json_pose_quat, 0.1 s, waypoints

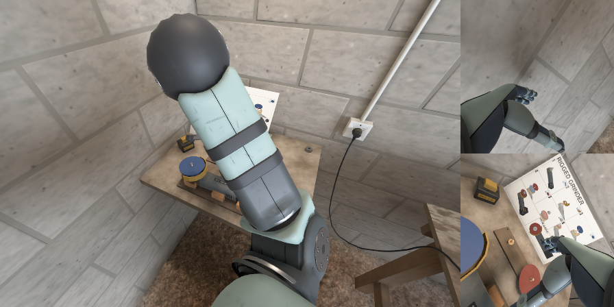R 385 -474 151, -9 2 -100, 32 -94 -5, 81, tips 13 -25 95, 18 103 95, 3 103 97, -10 103 93. L 519 133 254, 5 4 -100, -100 -2 -5, 81, tips 13 11 103, 18 -89 104, 3 -90 105, -10 -90 102. Base. Head -58 45. Camera 98 -69 630, 38 -60 -70, -84 -54 0
{"right": {"position": [0.385, -0.474, 0.151], "rotation": [0.017, -0.985, -0.165, 0.044], "gripper": 0.081, "thumb": [0.013, -0.025, 0.095], "index": [0.018, 0.103, 0.095], "middle": [0.003, 0.103, 0.097], "ring": [-0.010, 0.103, 0.093]}, "left": {"position": [0.519, 0.133, 0.254], "rotation": [0.030, -0.713, 0.700, -0.003], "gripper": 0.081, "thumb": [0.013, 0.011, 0.103], "index": [0.018, -0.089, 0.104], "middle": [0.003, -0.090, 0.105], "ring": [-0.010, -0.090, 0.102]}, "base": [0.000, 0.000, 0.000], "head": [-1.005, 0.779]}

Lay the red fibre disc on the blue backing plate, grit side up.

{"right": {"position": [0.342, -0.518, 0.147], "rotation": [0.021, -0.997, -0.002, 0.069], "thumb": [0.012, -0.026, 0.094], "index": [0.018, 0.103, 0.096], "middle": [0.004, 0.104, 0.097], "ring": [-0.010, 0.104, 0.093]}, "left": {"position": [0.519, 0.132, 0.254], "rotation": [0.030, -0.713, 0.701, 0.002]}, "head": [-0.996, 0.779]}
